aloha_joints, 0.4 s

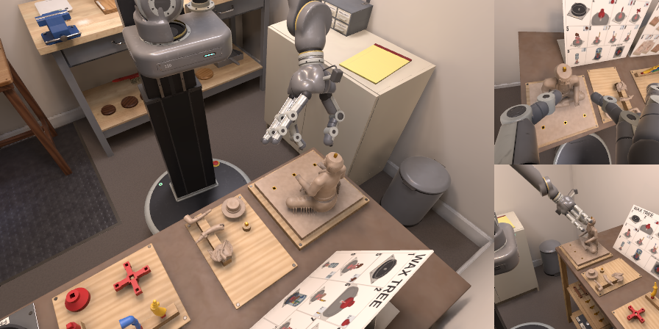R joints -88 39 -52 128 136 -14 11, 540 212 237, 63 -24 -74, -15 -97 19, 52, tips 0 -39 176, 30 121 160, 0 37 179, -30 119 162. Torso joints 920. Camera 950 -168 774, -58 28 -76, 44 90 -1
[-1.535, 0.686, -0.912, 2.229, 2.371, -0.241, 0.196, 0.34, 0.000, -0.039, 0.176, 0.030, 0.121, 0.160, 0.000, 0.037, 0.179, -0.030, 0.119, 0.162, 0.920]

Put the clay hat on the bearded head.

[-1.613, 1.001, -1.112, 2.435, 2.385, 0.303, 0.092, 0.35, 0.000, -0.039, 0.176, 0.030, 0.124, 0.157, 0.000, 0.038, 0.178, -0.030, 0.126, 0.157, 0.919]
